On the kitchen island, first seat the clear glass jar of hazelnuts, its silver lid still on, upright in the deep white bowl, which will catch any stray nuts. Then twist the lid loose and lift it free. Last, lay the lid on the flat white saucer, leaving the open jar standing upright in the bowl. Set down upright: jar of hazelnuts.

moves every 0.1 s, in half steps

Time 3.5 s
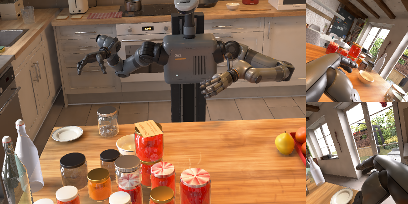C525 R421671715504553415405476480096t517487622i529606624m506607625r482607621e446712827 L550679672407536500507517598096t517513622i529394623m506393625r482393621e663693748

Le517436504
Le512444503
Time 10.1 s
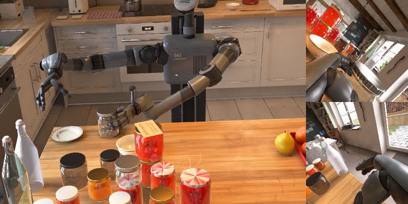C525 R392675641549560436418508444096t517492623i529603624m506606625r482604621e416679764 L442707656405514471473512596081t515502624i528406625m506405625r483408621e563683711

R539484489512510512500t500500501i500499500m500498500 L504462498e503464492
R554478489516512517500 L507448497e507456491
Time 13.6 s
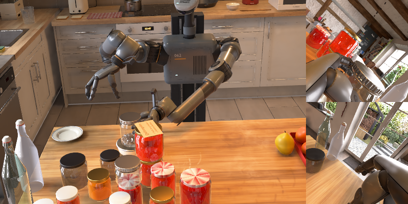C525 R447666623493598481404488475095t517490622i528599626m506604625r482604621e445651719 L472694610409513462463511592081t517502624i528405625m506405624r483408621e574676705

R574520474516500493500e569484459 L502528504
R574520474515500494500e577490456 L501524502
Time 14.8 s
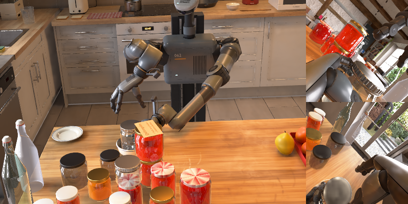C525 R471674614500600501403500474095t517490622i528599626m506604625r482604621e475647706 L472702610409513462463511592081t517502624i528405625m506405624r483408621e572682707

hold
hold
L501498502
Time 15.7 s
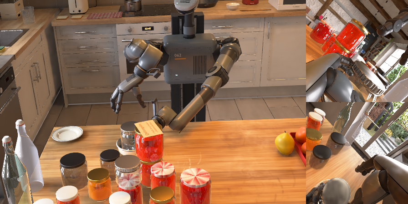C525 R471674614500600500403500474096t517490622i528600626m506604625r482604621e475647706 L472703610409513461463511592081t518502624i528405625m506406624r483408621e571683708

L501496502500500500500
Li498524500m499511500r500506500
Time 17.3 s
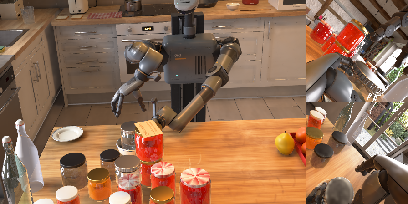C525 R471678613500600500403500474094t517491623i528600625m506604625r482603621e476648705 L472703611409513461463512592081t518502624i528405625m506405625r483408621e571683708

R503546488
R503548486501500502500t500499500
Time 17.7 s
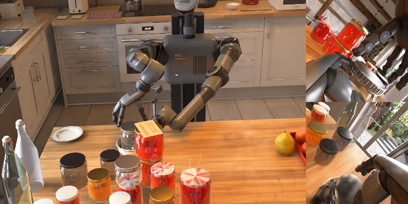C525 R472687610499600501403500474095t517490623i528600625m506604625r482603621e479653704 L472703611409513461463511592081t518502624i528405625m506405625r483408621e571683708

R501532497500500500500
R500526500
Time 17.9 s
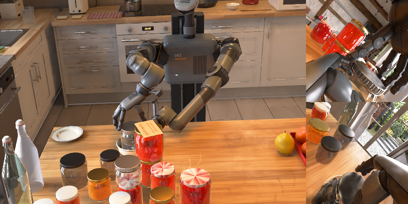C525 R472691610499600501403500474095t517490623i528600625m506604625r482603621e478654704 L472703611409513461463511592081t517502624i528405625m506405625r483408621e571683708

R501518502
R501512502
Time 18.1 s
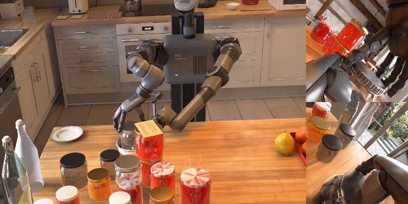C525 R472693610499600501403499474095t517490623i528600625m506604625r482603621e477656703 L472703611409513461463511592081t517502624i528405625m506405625r483408621e571683708

R500504500
hold
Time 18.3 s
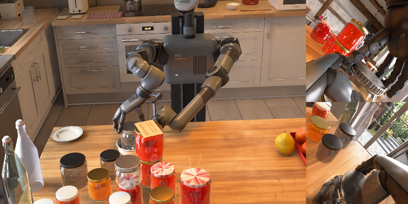C525 R472694610499600501403499474095t517491623i528601625m506604625r482603621e477656703 L472703611409513461463511592081t517502624i528405625m506405625r483408621e571683708

Ri500503499
Rt500503501m500498500r500498500
Rt500508501i500502500m500492500r501492500
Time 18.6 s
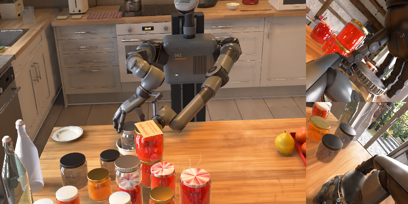C525 R472694610499600501403499474094t517491623i529601625m506603625r482603621e477656703 L472703611409513461463511592081t517502624i528405625m506405625r483408621e571683708

Rt500512501m500488500r501488500
Rt500511500m500488500r501488500
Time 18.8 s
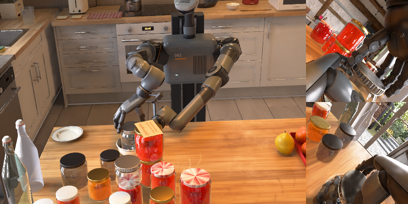C525 R472694610499600501403500474085t517498624i529602625m506597625r483595621e477656703 L472703611409513461463511592081t517502624i528405625m506405625r483408621e571683708

Rt500503500m500500499r500496500
Rt500511501i499491502m500496500r500502500
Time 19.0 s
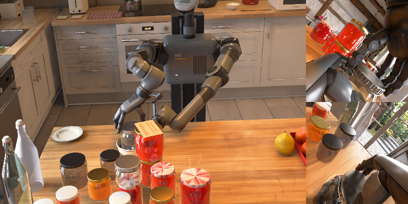C525 R472694610499600501403499474084t517499624i529602625m506597625r484590621e477656703 L472703611409513461463511592081t517502624i528405625m506405625r483408621e571683708

Rt501527501i499482503m500491500 Lt500460497i499524500
Rt501539498i498477503m500487500
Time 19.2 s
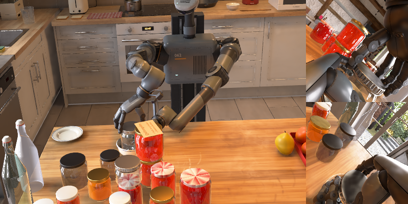C525 R472694610499600501403500474079t517502624i528597626m506597624r483593621e477656703 L472703611409513461463511592081t517502624i528405625m506405625r483408621e571683708

Ri499481502m500486500r500501500
Rt502538496i499480501m500484499r500499500
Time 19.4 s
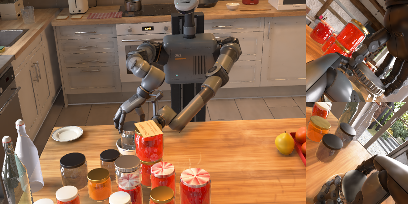C525 R472694610499600501403500475077t517503625i528596626m506597624r483593621e477656703 L472703611409513461463511592081t517502624i528405625m506405625r483408621e571683708

Rt502537496i499480501
hold
Ri499481501
R498498501500498500500
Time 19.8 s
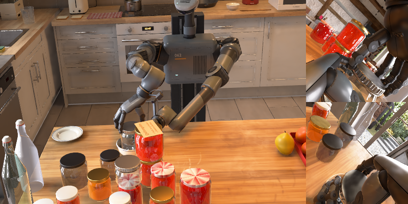C525 R472694610500600501403500475077t517503625i528595626m506597624r483592621e477656703 L472703611409513461463511592081t517502624i528405625m506405625r483408621e571683708

R498498501500494500500
R500498500500488500500
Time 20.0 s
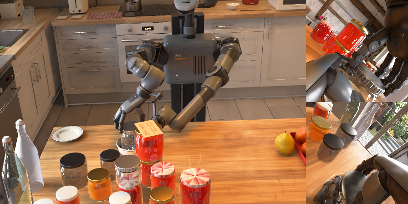C525 R472694610500600501404500472077t518503625i528595626m506597624r483592621e476656703 L472703611409513461462511592081t517502624i528405625m506405625r483408621e570683708

R500498500500484500500
R500498500500480500500
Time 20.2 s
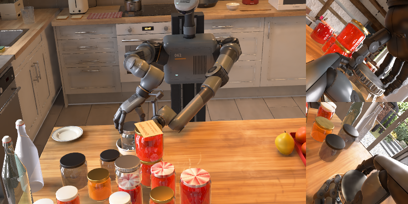C525 R472694610500600502406500467077t520503625i528596626m506597624r483592621e474657704 L472703611409513461462511592081t517502624i528405625m506405625r483408621e570683708

R500498500500478500500
R502498499500478500500t496538496
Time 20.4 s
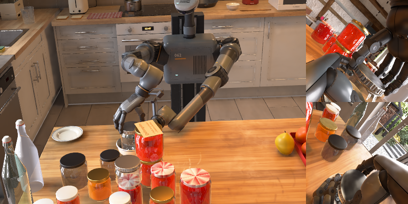C525 R472694611500600502408500462077t523503625i528596626m506596624r483592621e470657705 L472703610409513460461511591081t517502624i528405625m506405625r483408621e570684708

R502498499500474500500
R502498499500470500500t491537496i499480502
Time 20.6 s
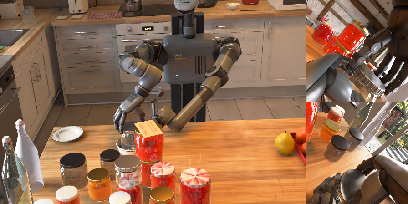C525 R472694611500600502411500455077t524503625i528596626m506596624r483592621e467657706 L472703610410513459460511591081t517502624i528405625m506405625r483408621e570684708

R502498499500466500500i499480501
R502498499499462498500t490537495i499480501
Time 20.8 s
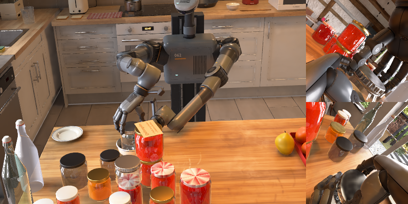C525 R472694611499600502416501446077t523503625i528596626m506596624r483592621e464658707 L472703610410513459460511591081t517502624i528405625m506405625r483408621e570684708

R503498501499458498500t489537495i500480501 L500500504
R503498501500454500500i500480501
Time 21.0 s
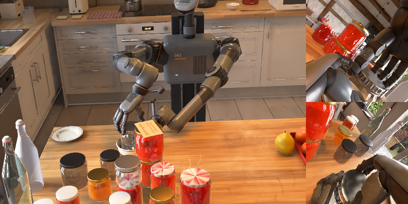C525 R472694611500600501424501435077t517504625i528596625m506598624r483592621e459659708 L472703610410513459460512591081t517502624i528405625m506405625r483408621e570684708

R501498502500454500500i500480502m501483500
R497498503499456498500t499536496i500481502m501482500
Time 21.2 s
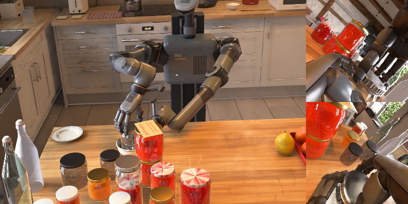C525 R473694610499600501436500423077t511504624i528596626m506599624r483592621e455660710 L472703611409513460461511591081t517502624i528405625m506405625r483408621e570684708

R495498504499458498500t504536497i500481502 L503500501
R495498504500460500500t505536496i500481501r500494500
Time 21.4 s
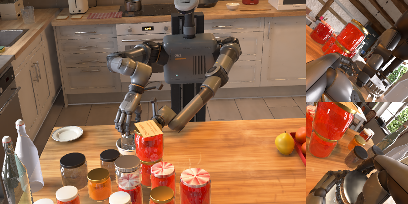C525 R473694611499600501449500414077t511504624i528595626m506598624r483592621e451661712 L472703611409513461462512592081t517502624i528405625m506405625r483408621e570684708

R497498503502462499500t506536496i500481501
R497500503501462497500i500481501r500497500
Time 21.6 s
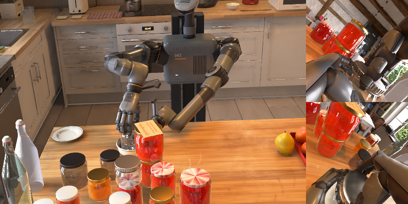C525 R473694611499600501462501408077t513503624i528595626m506598624r484590621e449662714 L472703611409513461462511592081t517502624i528405625m506405625r483408621e570683708

R497500503501466497500t505537496i500481501r500502500
R497500503502474499500i500481501
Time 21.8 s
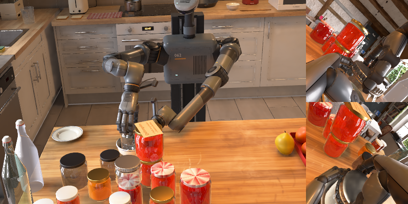C525 R472694611499600501473501404077t514504624i528595626m506598624r483591621e446663715 L472703611409513461462511592081t517502624i528405625m506405625r483408621e570683708

R498500501500486500500i499481501r499500500
Rt504536496i499481501r500496500
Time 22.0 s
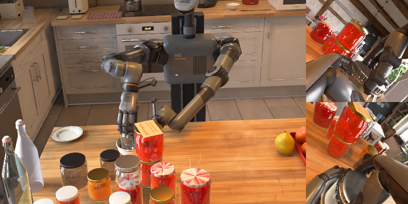C525 R472694611499600501477500403077t515503624i528595626m506598624r483591621e446663716 L472703611409513461462511592081t517502624i528405625m506405625r483408621e570683708

Ri499481501
Rt504537496i499481501r500499500
Rt503528499i500486502m500487500r500502500 L503500501
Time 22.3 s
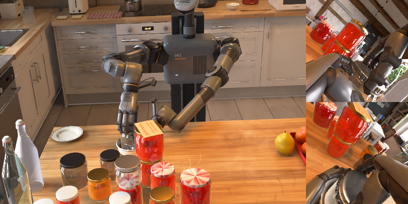C525 R472694611499600501477500403077t515503624i528595626m506598625r484590621e446663716 L472703611409513461462511592081t517502624i528405625m506405625r483408621e570683708

Rt501509501i500495501m500495501r500501500
Rt500499500i500501500m500501500
R498498501502502499500t500499500i500501500m500501500r500501500
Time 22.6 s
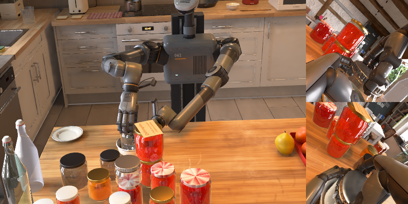C525 R472694611499600501477501403080t515501624i528597626m506599625r483591621e446663716 L472703611409513461463511592081t517502624i528405625m506405625r483408621e570683708

Rt500499500i500502500m500502500r500502500
R497498499500502500500t500499500m500502500r500503500
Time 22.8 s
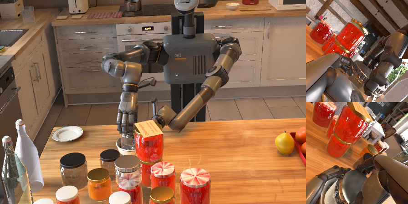C525 R472694611499600502476501403083t515500624i528599625m506600625r483592621e446663716 L472703611409513461463511592081t517502624i528405625m506405625r483408621e570683708

R496496500t500494500i500504499m500505500r499507500
R496494500500504500500t501491499i501506499m500504500r499511500
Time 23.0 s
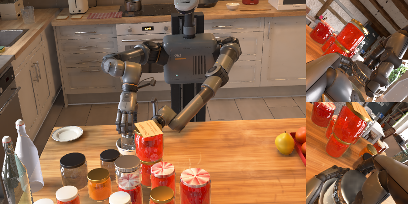C525 R471693611499600501476501403086t515498624i528599625m506602625r483595621e446663716 L472703611409513461463511592081t517502624i528405625m506405625r483408621e570683708

R497494497500508500500t501492498
R499496498500524500500t501496499i500501500
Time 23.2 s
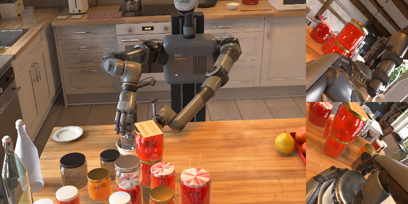C525 R471693611500600501471501404096t516491623i529604624m506604625r482603621e446663715 L472703611409513461463511592081t517502624i528405625m506405625r483408621e571683708

R500498500500546500500e522492486
R503500501498568501500
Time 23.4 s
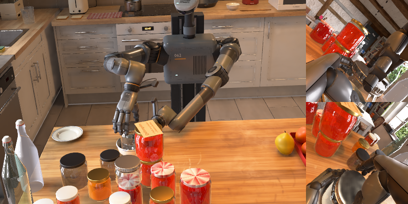C525 R471693611500600501452501412096t516490623i529603625m506604625r482604621e448662714 L472703611409513461463511592081t517502624i528405625m506405625r483408621e571683708

R504500500499582503500t501501500i500499500m500499500r500499500
R502498499499588503500
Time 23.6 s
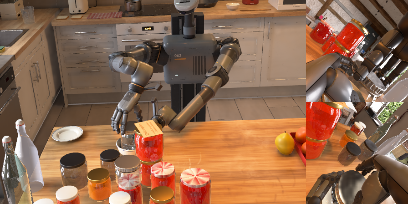C525 R471693611500600501433501426096t517491623i529603625m506604625r482603621e454660711 L472703611409513461463511592081t517502624i528405625m506405625r483408621e571683708

R502498499501584502500t500503501i500498500m500498500r500498500
R503500501501568502500t500508501i499493500m500493500r501493500
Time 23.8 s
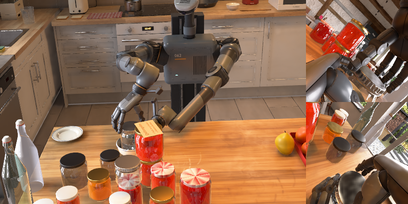C525 R471693611501600501410501457093t517492623i529601625m506602625r482602621e464658707 L472703611409513461463511592081t517502624i528405625m506405625r483408621e571683708

R503500501502550504500t500513501i499488500m500488500r501488500
R501500502501528502500i499490500m500488500r501489500
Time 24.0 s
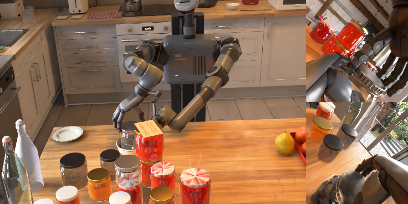C525 R471693611500600501405501469081t517498624i528595625m506596625r483596621e472656704 L472703611409513461463511592081t517502624i528405625m506405625r483408621e571683708

R501498502499510503500t500507501i500498501m500501500r500498500
R499498503498504501500t502523502i499490502m500498500
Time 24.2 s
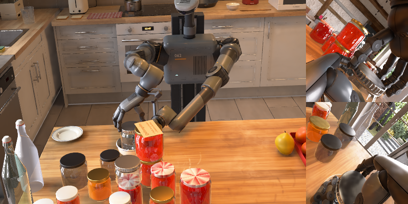C525 R471693611500600501404500473080t516499624i528595625m506596625r483592621e474656704 L472703611409513462463511592081t516502624i528405625m506405625r483408621e571683708

R500498500500502500500t503539499i499480501m500493500
R498498501500498500500t503539498i498478501m500490500
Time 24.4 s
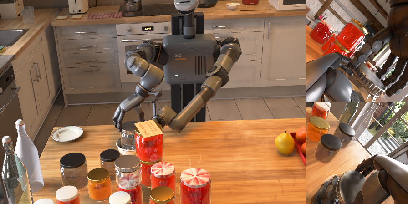C525 R471693611500600501404500474077t516502625i528595625m506596625r483594621e475656704 L472703611409513462463511592081t516502624i528405625m506405625r483408621e571683708

R498500501500492500500t503539496i498476500m500488499r500498500
R496500500500478500500t503538496
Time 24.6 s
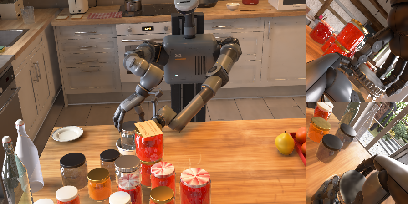C525 R471693611500600501405500470077t516502625i528595625m506596625r483593621e473656704 L472703611409513462463511592081t516502624i528405625m506405625r483408621e571683708

R496500500500464500500
R496498500500446500500i498476500m500488500
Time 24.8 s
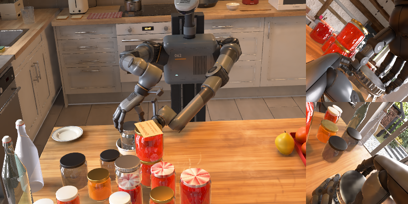C525 R471693611500600501411500455077t516502624i528595625m506596624r483592621e468657706 L472703611409513461463511592081t516502624i528405625m506405625r483408621e571683708

R497498499502432499500 Lt502460497i499524500r500508501
R497500499502422499500
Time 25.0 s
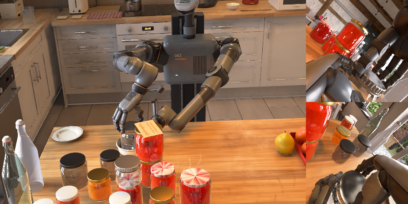C525 R471693611499600502426501433077t516501624i528594625m506596625r483592621e459658709 L472703611409513461463511592081t516502624i528405625m506405625r483408621e571683708

R497500499499418498500e427528534
R497500499499422498500 Li499524500r500507500
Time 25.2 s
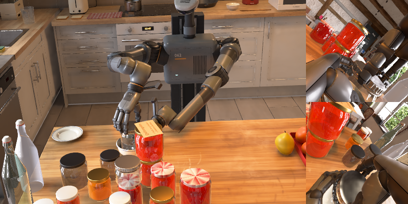C525 R471693611499600501449501414077t516501624i528594625m506595625r483592621e452661712 L472703611409513461463511592081t516502624i528405625m506405625r483408621e570683708

R496500500499430498500 L501500502500500500500
R497500499499444498500
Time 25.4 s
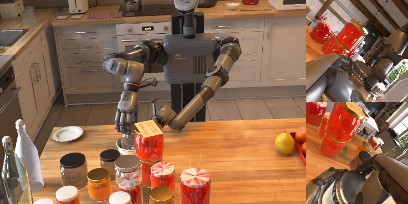C525 R471693611499600501471501404077t516501624i528594625m506596625r483592621e447663715 L472703611409513461463511592081t516502624i528405625m506405625r483408621e571683708

R497500499499460498500t505538497
R497496499500478500500
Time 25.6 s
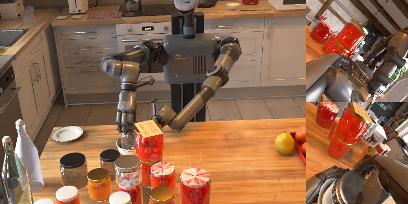C525 R471693611499600501483501401077t516501624i528594625m506595625r483592621e446664716 L472703611409513461463511592081t516502624i528405625m506405625r483408621e571683708

R499492498 L502500499
R499488498
